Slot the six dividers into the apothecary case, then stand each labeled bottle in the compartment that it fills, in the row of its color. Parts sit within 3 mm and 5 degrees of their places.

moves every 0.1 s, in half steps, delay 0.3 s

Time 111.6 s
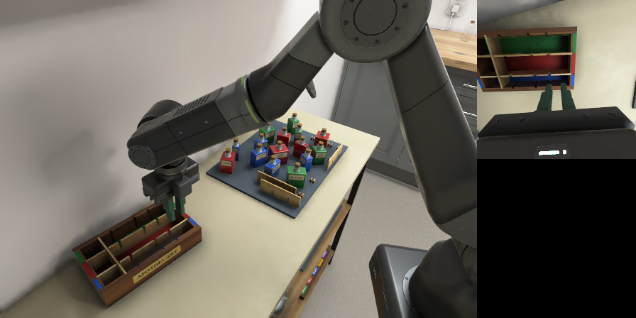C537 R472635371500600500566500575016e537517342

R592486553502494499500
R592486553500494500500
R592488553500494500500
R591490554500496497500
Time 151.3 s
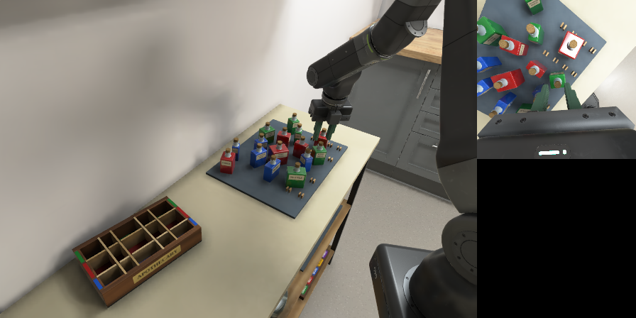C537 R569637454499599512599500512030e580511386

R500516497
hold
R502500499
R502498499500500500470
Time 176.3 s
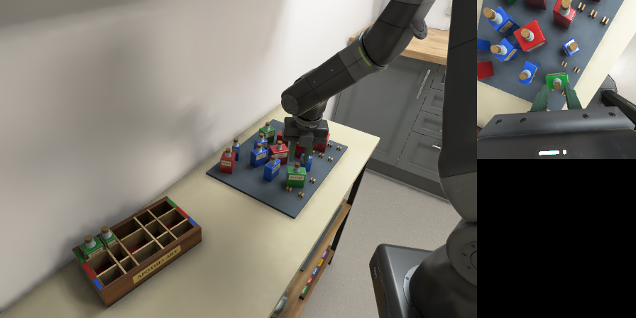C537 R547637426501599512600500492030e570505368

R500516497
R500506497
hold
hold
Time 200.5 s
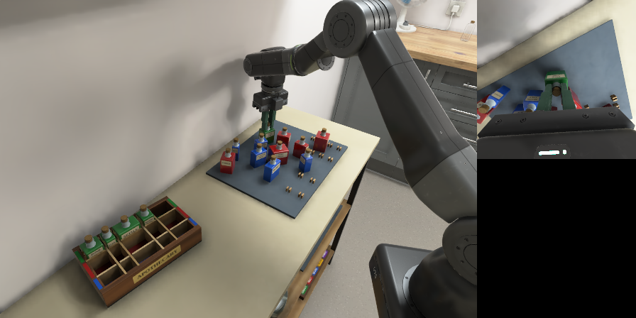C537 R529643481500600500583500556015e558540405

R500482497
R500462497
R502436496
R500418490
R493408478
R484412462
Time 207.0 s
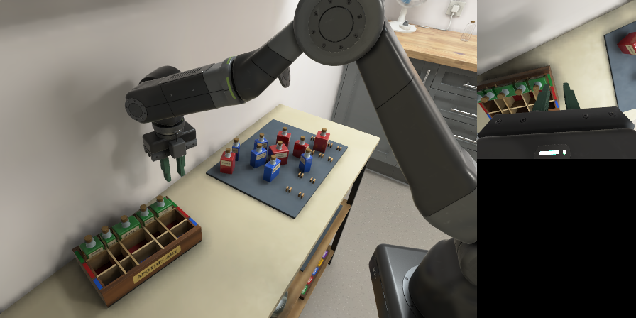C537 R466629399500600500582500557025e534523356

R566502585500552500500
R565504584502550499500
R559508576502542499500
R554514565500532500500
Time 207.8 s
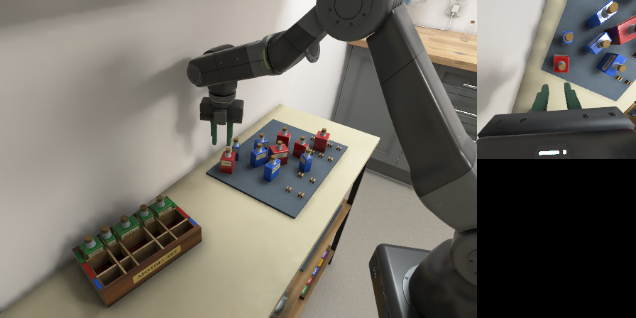C537 R493630435500600499599500489029e545523375

hold
hold
R500498497
hold
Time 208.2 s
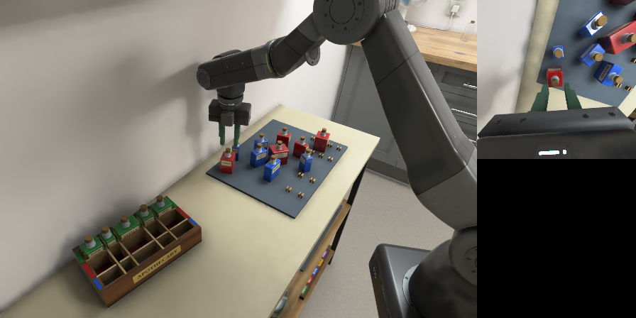C537 R497635440500600500598500483029e545526379

hold
hold
R502498496
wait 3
R499510498501504502500
R496522501501506502500
R497530500500504500500
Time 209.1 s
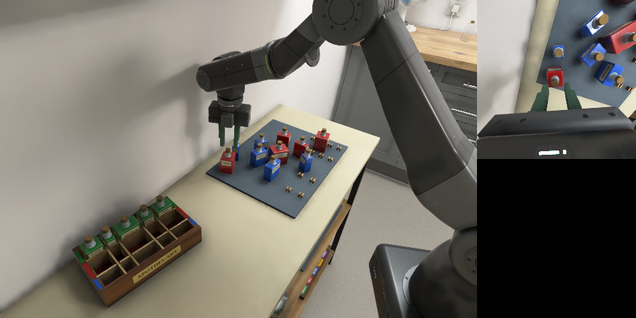C537 R497635440500600500599500483029e545526379

R500530500
R502522499
R502514499
hold
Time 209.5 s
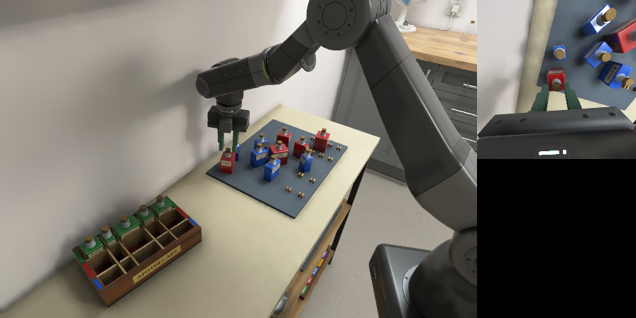C537 R496640440500600500598500480029e543528380

hold
R502498496500500500470
hold
R502498499
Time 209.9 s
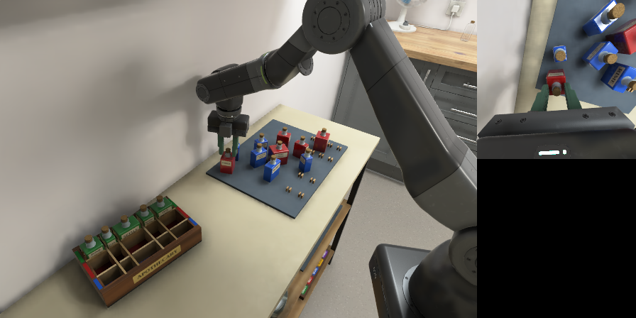C537 R496643440500600500598500480029e542530381

hold
hold
hold
hold
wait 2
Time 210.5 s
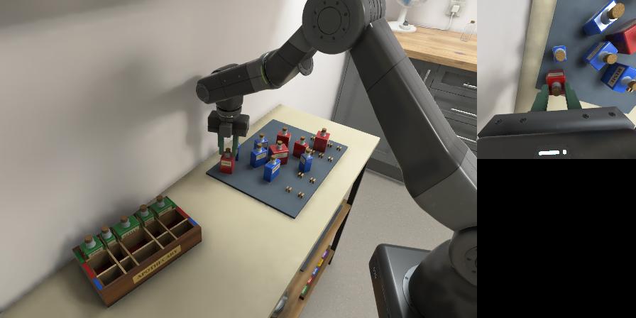C537 R496643440500600500598500480026e542530381

hold
R500482497
R500462497
R496442491
R489430478500498500500
R474428455500492500500
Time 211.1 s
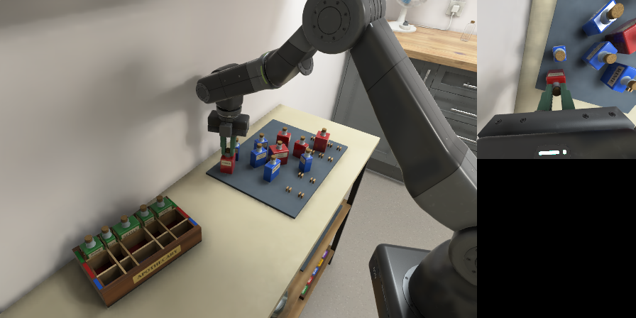C537 R496642440500600500598500480014e543529381

R459438436500486500500
R450452423500482500500
R446464418500478500500
R445474414500476500500
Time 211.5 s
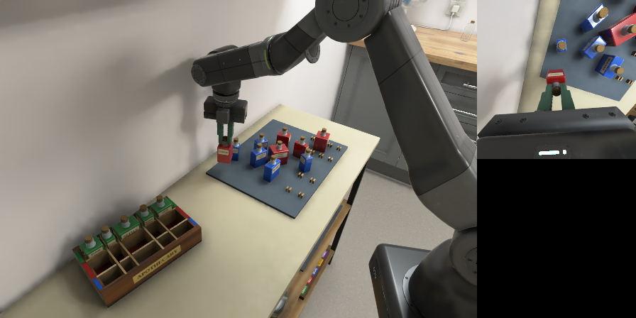C537 R492627433500600500599500484014e545521372

R444480412500474500500
R444484412500470500500
R443486410498468501500
R443486410498468501500
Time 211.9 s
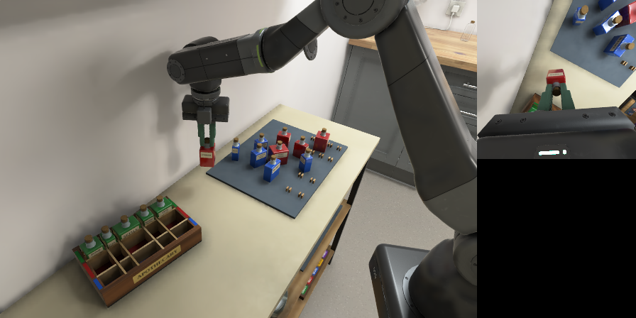C537 R480620416500600500600500501014e542519361

R444488412501468502500
R444490412501468502500
R443488410500468500500
R443488410498468501500
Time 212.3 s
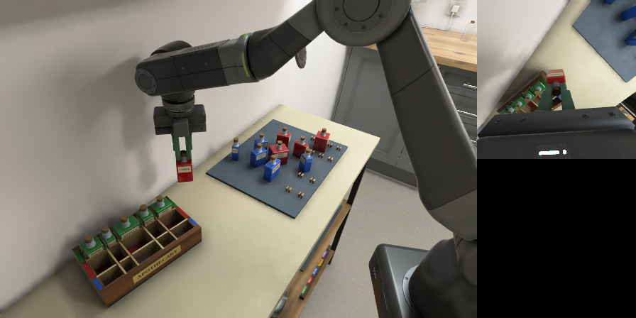C537 R469618399500600500598500522014e539519354

R444490412498468501500
R444492412500470500500
R444496412500472500500
R444504412500474500500
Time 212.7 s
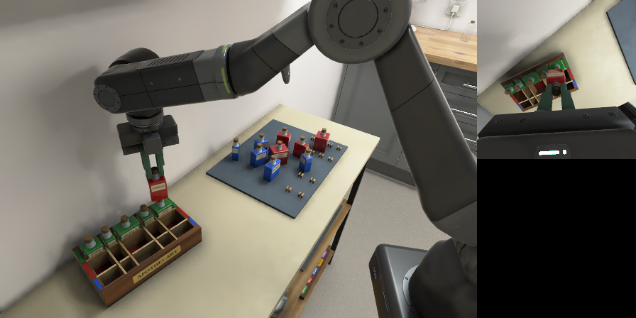C537 R456616380500600500589500545014e534521345

R448510417498478501500
R452518426498482501500
R460526440500486500500
R474536459500492500500
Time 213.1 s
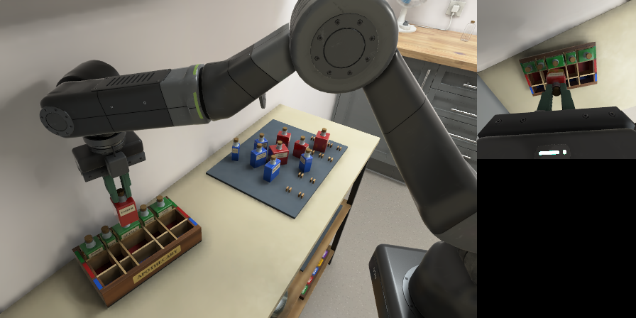C537 R442616358500600501576499565014e525528334

R488538477
R497528492
R502518499
R503508500
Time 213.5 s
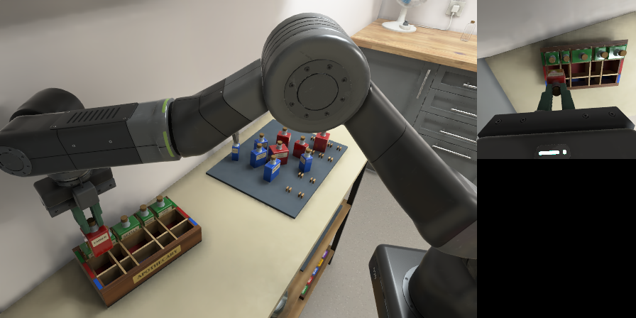C537 R434623346500600500571499571014e519535329

hold
hold
hold
hold
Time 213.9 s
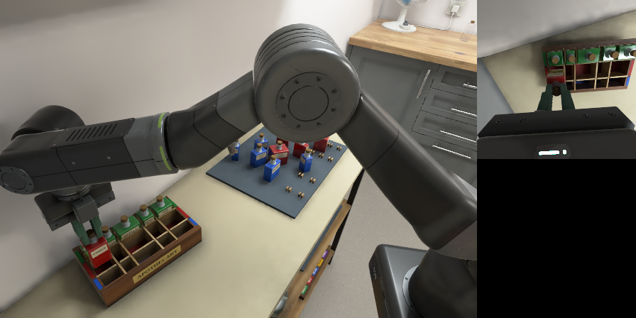C537 R433627346500600500571500571014e519536329

R502496503
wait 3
R501514502500498500500
R501530502
R501542502
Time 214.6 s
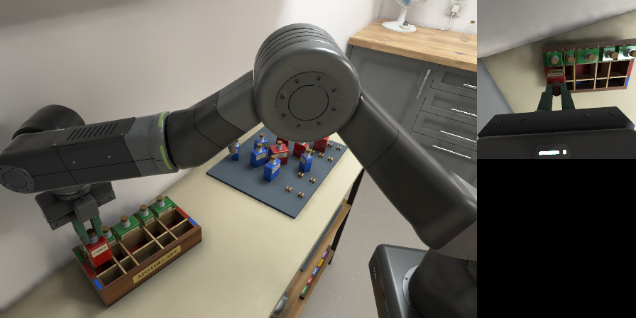C537 R434627346500600500571500571014e519536329

R503544500
R503544500
R503536500
R503526500
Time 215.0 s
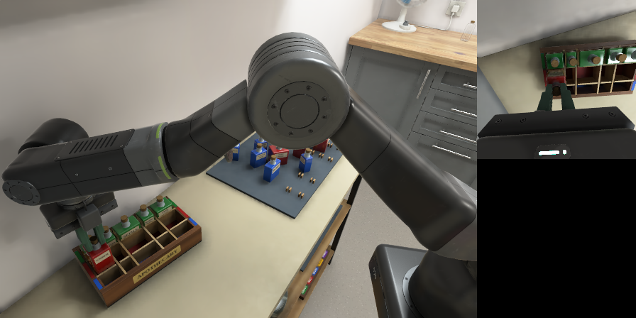C537 R433634346500600500570500571014e517538329

R503516500500500500511
hold
hold
R500500500
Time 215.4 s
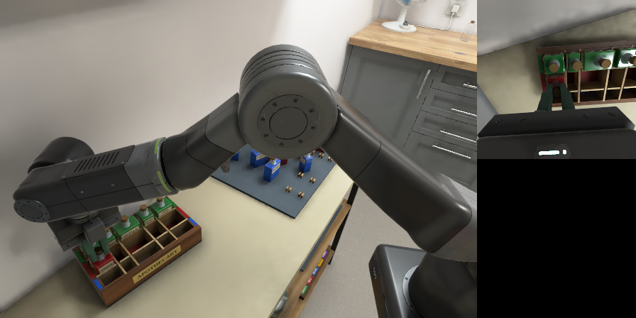C537 R434642346500600500570500571014e515542329

hold
hold
hold
R503482500
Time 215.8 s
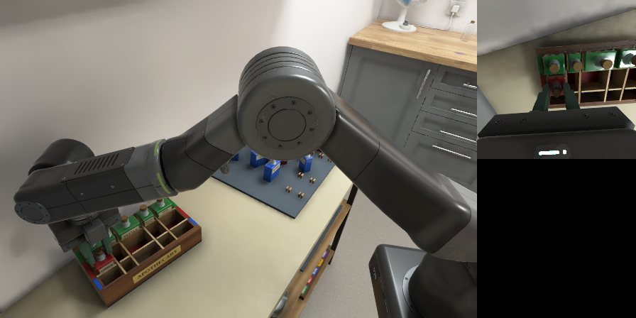C537 R433642346500600500570500571025e514542329

R508462504
R524448519501504502500
R540448537500508500500
R559456556500512500500
R574468569500516500504
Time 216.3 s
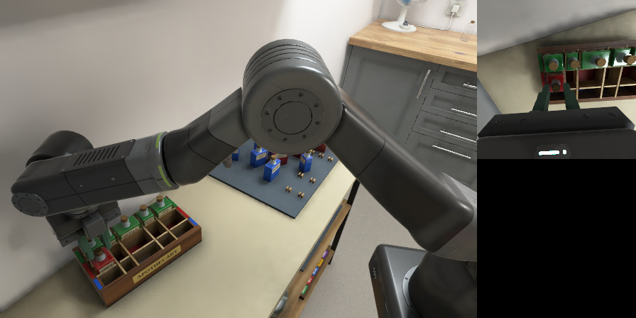C537 R434637347500600500570500571025e516540329

R582478573500522500500
R584486575500524500500
R584492575500526500500
R582496576500528500500
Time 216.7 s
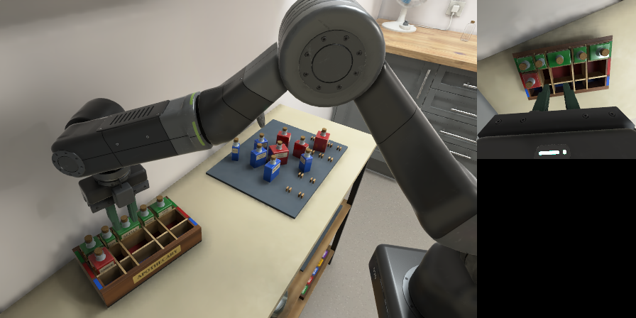C537 R448629360500600500577500563025e525528335

R582498576500528500500
R584498575502530499500
R584496575502532499500
R584496575500532500500
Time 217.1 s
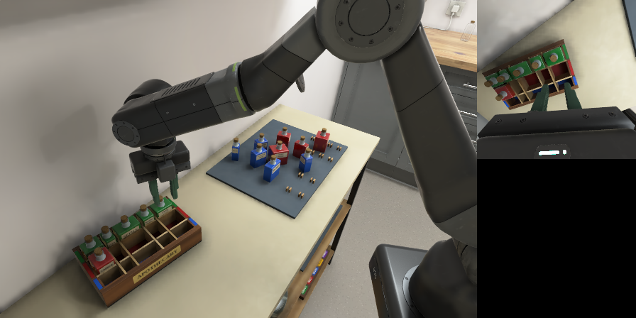C537 R468628379499600500590501544029e537517345

R584498575499532498500
R582498573500534500500
R582498573502534499500
R584498575502534499500
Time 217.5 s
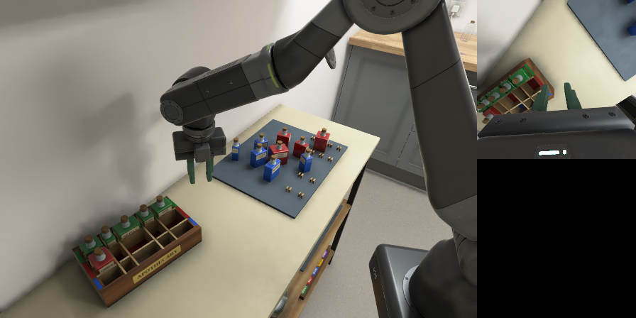C537 R484627393499600500597501524029e544513351

R584498575500534500500
R584498575500534500500
R582498573502532499500
R582498573502532499500
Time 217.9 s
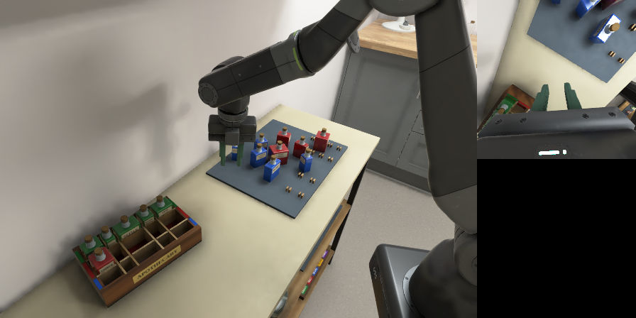C537 R504627412499600500600501495029e554510361

R582498573502532499500
R582498573500530500500
R582498573500528500500
R584498575502526499500
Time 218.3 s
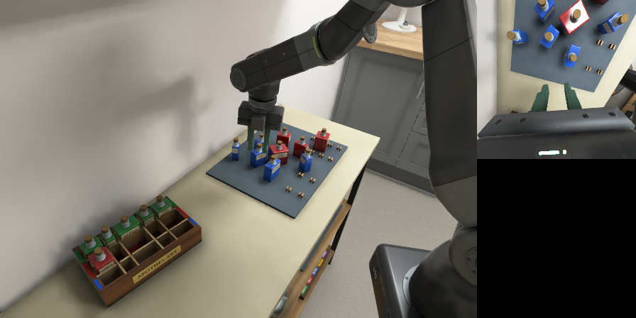C537 R519627427499600500596501473029e560509367

R582502573502524499500
R581506572502522499500
R575510566500520500500
R566514558500516500500
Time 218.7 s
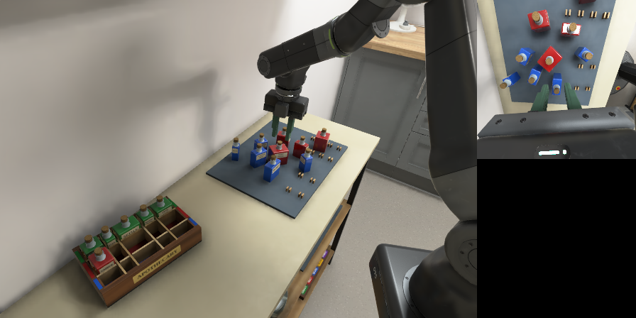C537 R537627443500600500589500454029e567510376

R551520544502510499500
R537524530502506499500
R521522514
R508516504
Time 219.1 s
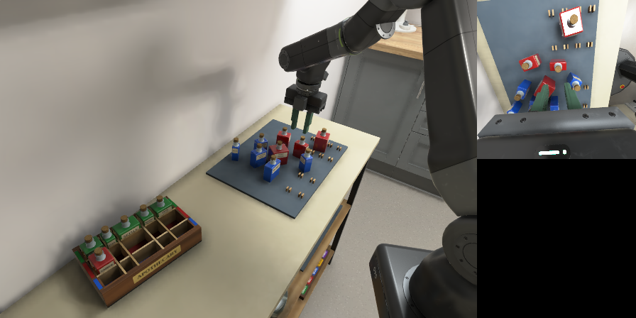C537 R552630457499600500582500442029e573514386

R502508499
hold
R500500497
hold
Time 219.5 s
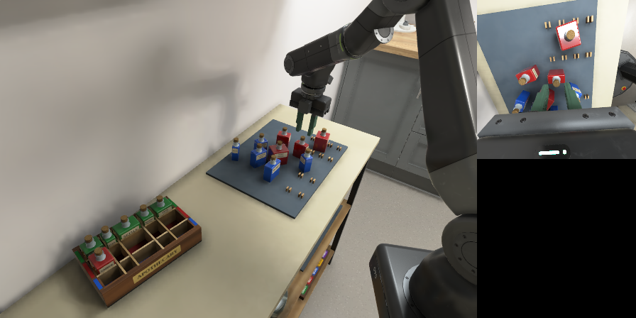C537 R556635461500600500581500441029e574517391

hold
hold
R500498497
R499498496
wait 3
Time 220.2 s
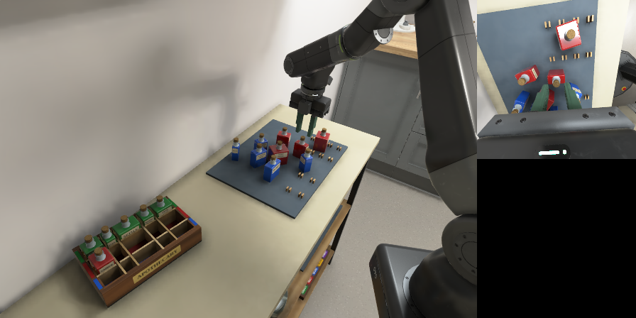C537 R556635460500600500581500441029e574517391

R503510500500504500500
R503522500
R501530502
R500530500500502500500
R502524499
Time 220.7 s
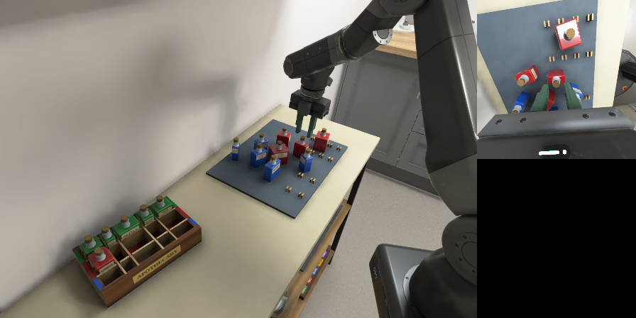C537 R556637460500600500580500440029e573518392

R500514497
R500506497
hold
hold
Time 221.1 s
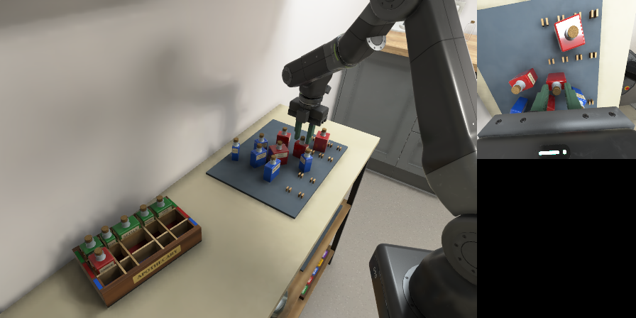C537 R556643461500600500579500439029e572521395

R502498499500500500470
hold
hold
hold
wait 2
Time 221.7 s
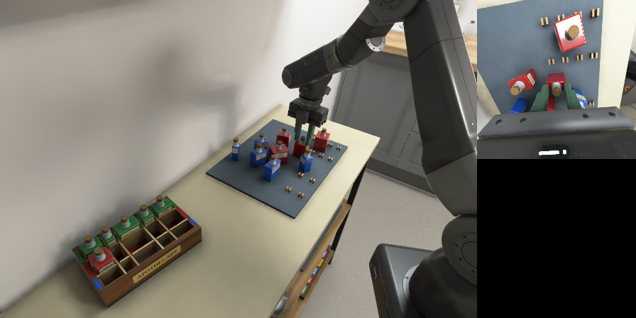C537 R556643461500600500579500439029e572521395

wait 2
R500482497
R500462497
R498438494
R492420489
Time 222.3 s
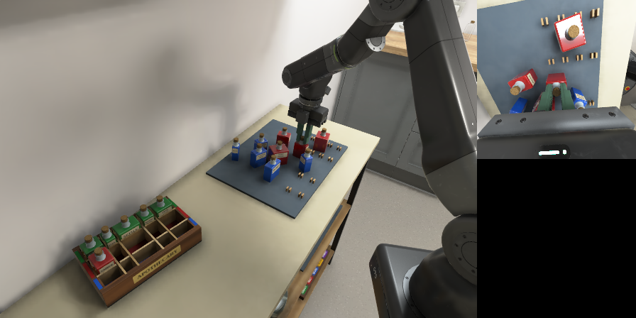C537 R556642461500600500579500439014e572521395

R475412474
R459416458
R442432443500502500500
R434450435
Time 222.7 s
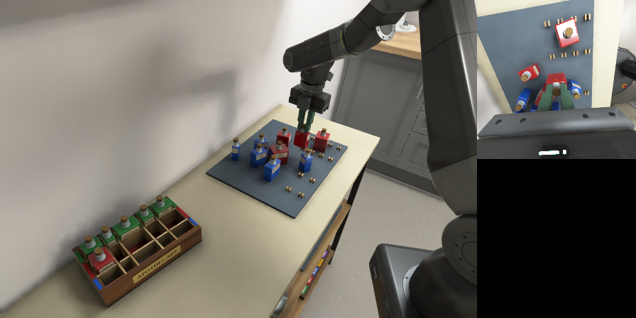C537 R554629459500600500579500439014e574516389

R426468431500502500500
R423480428
R424488425500502500500
R424494425
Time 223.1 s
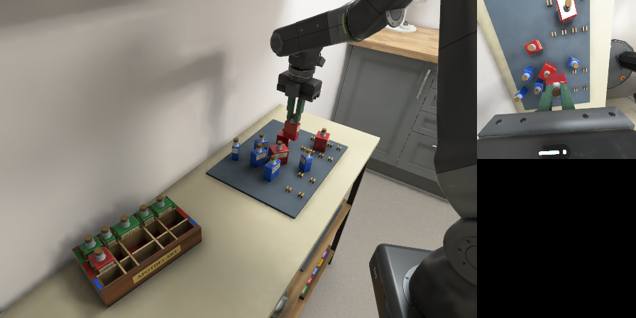C537 R539615445500600500578500438014e572507374

R422498426498504501500
R422498426
R424498425501502502500
R424500425501502502500
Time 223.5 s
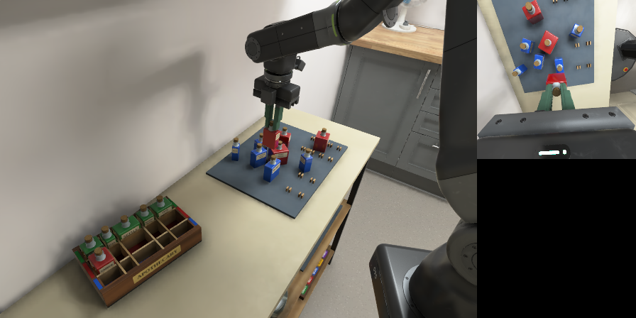C537 R522614429501600500577500436014e566505365

R424500425498504501500
R422500426498504501500
R424500425
R424498425500502500500
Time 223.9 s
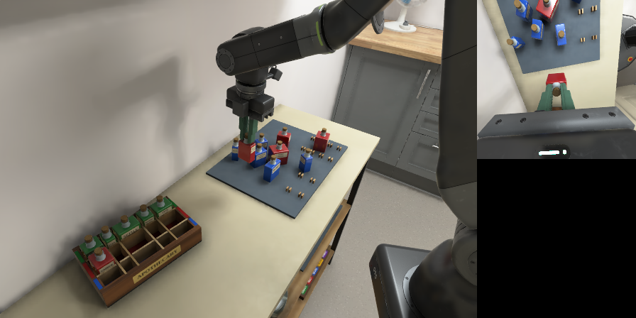C537 R507614415500600501576500435014e562505360

R424498425500504500500
R425500426
R425500426500502503500
R422500426500504503500
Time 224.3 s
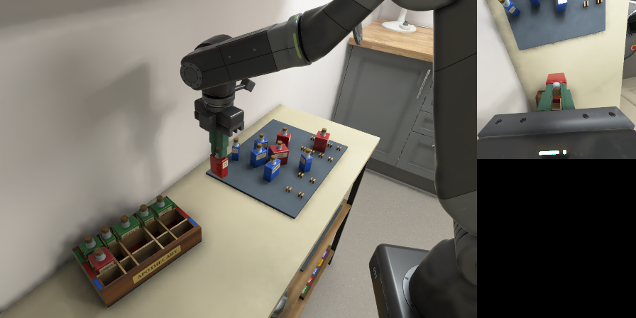C537 R490615399501600500574500433014e554507353

R422500426
R425500426500502500500
R423500428
R423500428498502501500
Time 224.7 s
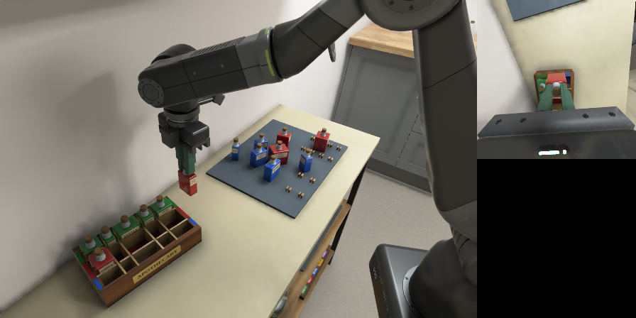C537 R472615383500600500573500431014e546511346

R425504426498504501500
R427510430
R435520436
R446528448
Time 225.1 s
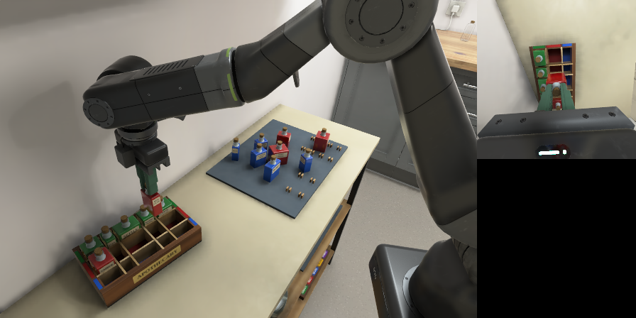C537 R455615367500600500572500430014e536517339

R465534464
R480536480
R492530493
R499520498
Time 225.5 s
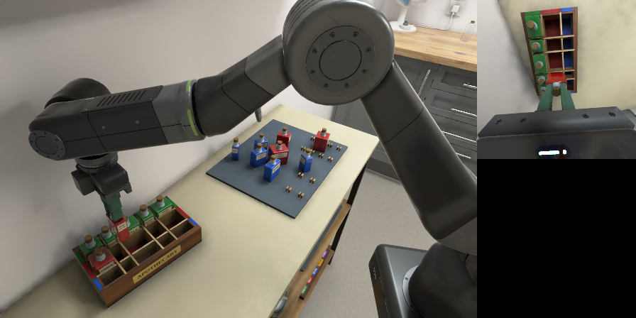C537 R441622354500600500571500430014e524528333

R503508500
hold
hold
hold
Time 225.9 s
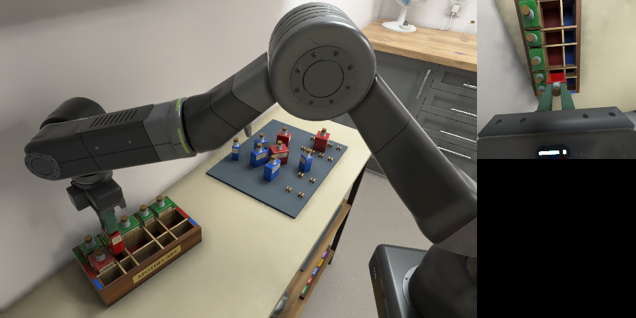C537 R440627352500600500571500430014e522531332

hold
hold
hold
R504498502
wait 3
R501512502
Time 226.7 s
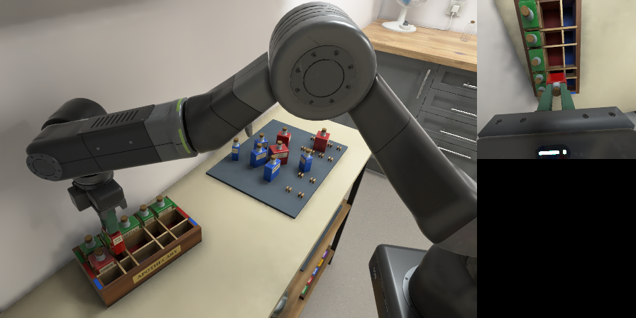C537 R440627353500600500571500430014e522531332

R501528502
R501542502
R503546500
R503544500
R502536499
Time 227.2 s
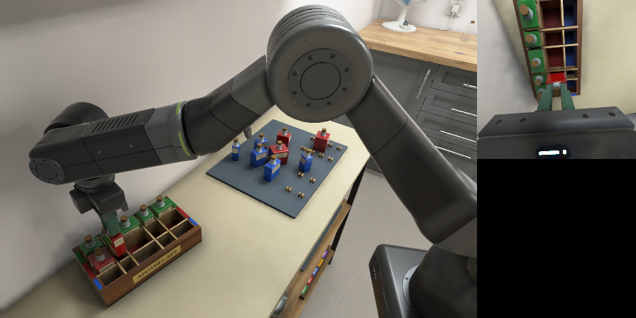C537 R440631353500600500571500430014e521533333

R502526499
R503514500500502500512
R503506500
hold
